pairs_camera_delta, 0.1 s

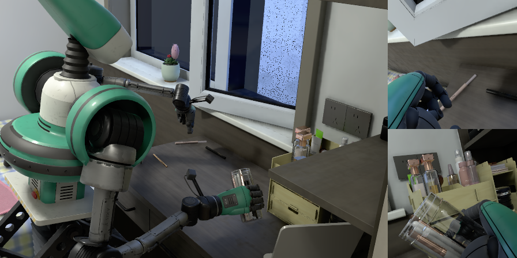R 169 195 1396, 51 10 86, 83 -34 -45, 28, tips 16 20 123, 21 68 124, 5 59 124, -12 64 121, -27 78 108. L -9 6 1823, 7 89 44, -8 45 -89, 15, tips 17 -26 107, 17 -68 108, 6 -44 74, -10 -40 66, -21 -39 59. Base. Camera 781, 3 -93 -37

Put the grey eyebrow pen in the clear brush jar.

R: position x=+0 y=+0 z=+0 rotation rx=+0.0 ry=+0.0 rz=+0.0 grip=-15 thumb thumb_x=+1 thumb_y=+29 thumb_z=-7 index index_x=+0 index_y=-15 index_z=-4 middle middle_x=+0 middle_y=-9 middle_z=-5 ring ring_x=+0 ring_y=-6 ring_z=-2 little little_x=+1 little_y=-2 little_z=+0 | L: position x=-21 y=-8 z=+62 rotation rx=-2.3 ry=-6.3 rz=-8.1 thumb thumb_x=+0 thumb_y=+0 thumb_z=+0 index index_x=+0 index_y=+1 index_z=+0 middle middle_x=+0 middle_y=+0 middle_z=+0 ring ring_x=+0 ring_y=+0 ring_z=+0 little little_x=+0 little_y=+0 little_z=+0 | base forward=+0 left=+0 turn_left=+0.0
